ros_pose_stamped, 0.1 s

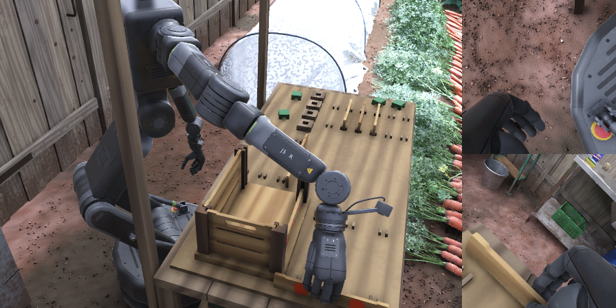R 96 -905 903, 0 0 -100, -56 -83 0, 3, tips 15 36 124, 21 56 126, 4 54 124, -13 50 122, -28 50 109. L 170 250 411, -65 5 -76, -76 8 65, 42, tips 15 -18 125, 21 -75 125, 4 -75 125, -12 -76 122, -27 -78 109. Base. Camera -329 -1367 1672, 33 75 -57, 91 -41 -1
right_pose: {position: {x: 0.0958, y: -0.9046, z: 0.9031}, orientation: {x: -0.955, y: 0.296, z: -0.002, w: 0.000}}
right_gripper: {position: 0.0032}
right_thumb: {thumb_x: 0.0154, thumb_y: 0.0365, thumb_z: 0.1245}
right_index: {index_x: 0.0205, index_y: 0.0556, index_z: 0.1260}
right_middle: {middle_x: 0.0037, middle_y: 0.0538, middle_z: 0.1244}
right_ring: {ring_x: -0.0132, ring_y: 0.0499, ring_z: 0.1220}
right_little: {little_x: -0.0275, little_y: 0.0502, little_z: 0.1088}
left_pose: {position: {x: 0.1700, y: 0.2501, z: 0.4114}, orientation: {x: 0.631, y: -0.695, z: -0.253, w: 0.236}}
left_gripper: {position: 0.0417}
left_thumb: {thumb_x: 0.0151, thumb_y: -0.0183, thumb_z: 0.1245}
left_index: {index_x: 0.0210, index_y: -0.0747, index_z: 0.1252}
left_middle: {middle_x: 0.0041, middle_y: -0.0753, middle_z: 0.1253}
left_ring: {ring_x: -0.0124, ring_y: -0.0759, ring_z: 0.1217}
left_little: {little_x: -0.0273, little_y: -0.0777, little_z: 0.1090}
base: {forward: 0.0000, left: 0.0000, turn_left: 0.000}

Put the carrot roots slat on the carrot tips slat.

right_pose: {position: {x: 0.0961, y: -0.9046, z: 0.9084}, orientation: {x: -0.955, y: 0.295, z: -0.001, w: 0.000}}
right_gripper: {position: 0.0002}
right_thumb: {thumb_x: 0.0162, thumb_y: 0.0528, thumb_z: 0.1188}
right_index: {index_x: 0.0200, index_y: 0.0453, index_z: 0.1222}
right_middle: {middle_x: 0.0039, middle_y: 0.0520, middle_z: 0.1235}
right_ring: {ring_x: -0.0124, ring_y: 0.0477, ring_z: 0.1204}
right_little: {little_x: -0.0275, little_y: 0.0501, little_z: 0.1088}
left_pose: {position: {x: 0.1699, y: 0.2501, z: 0.4115}, orientation: {x: 0.631, y: -0.694, z: -0.253, w: 0.237}}
left_gripper: {position: 0.0415}
left_thumb: {thumb_x: 0.0147, thumb_y: -0.0183, thumb_z: 0.1240}
left_index: {index_x: 0.0209, index_y: -0.0749, index_z: 0.1252}
left_middle: {middle_x: 0.0041, middle_y: -0.0752, middle_z: 0.1254}
left_ring: {ring_x: -0.0124, ring_y: -0.0757, ring_z: 0.1217}
left_little: {little_x: -0.0270, little_y: -0.0773, little_z: 0.1089}
base: {forward: -0.0002, left: 0.0000, turn_left: 0.000}
